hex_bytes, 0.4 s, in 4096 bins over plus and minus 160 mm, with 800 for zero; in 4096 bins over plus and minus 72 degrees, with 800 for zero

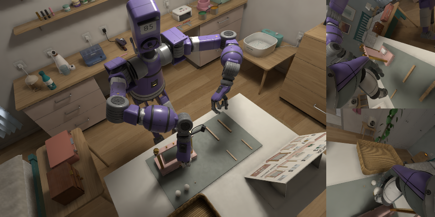R -12 889 423, 7 98 17, -26 18 -95, 20, tips 16 30 124, 23 65 125, 6 65 125, -10 43 56. L 196 855 685, 24 88 -40, 91 -7 40, 34, tips 15 -22 125, 24 -71 126, 7 -71 125, -10 -40 66. Base. Camera 1087, -12 75 65, 99 15 0

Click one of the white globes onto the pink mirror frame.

6765164E680C839959F12800800800800800800800800800800800800800800800800800800A57800800800800800800800800800800800800800800800
